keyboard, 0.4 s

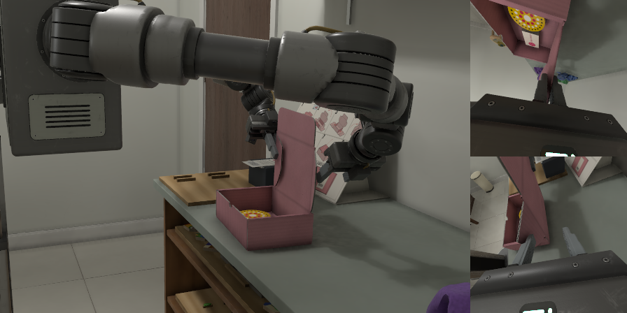R 219 296 1159, -28 62 74, 95 4 32, 55. L 116 296 1387, 24 57 -79, 95 3 31, 7. Camera 1264, 0 22 98, 100 -2 0

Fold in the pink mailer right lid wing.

R> a34 r1 w34 x7 L> x7
